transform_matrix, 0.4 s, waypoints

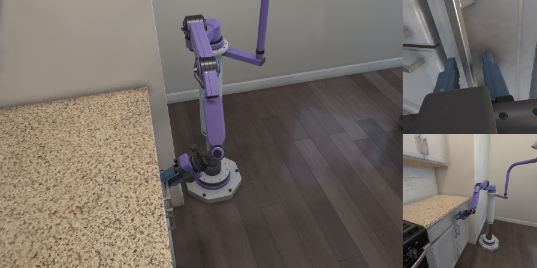R 606 190 42, 62 -63 -47, 33 -34 88, 34. Camera 1056 674 882, -59 -41 -69, -54 84 -4
matrix: 0.711 0.330 0.620 0.606 0.703 -0.338 -0.626 0.190 0.003 0.881 -0.472 0.042; gripper: 0.034

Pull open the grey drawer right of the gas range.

matrix: 0.710 0.331 0.621 0.605 0.704 -0.337 -0.625 0.191 0.003 0.881 -0.473 0.042; gripper: 0.000
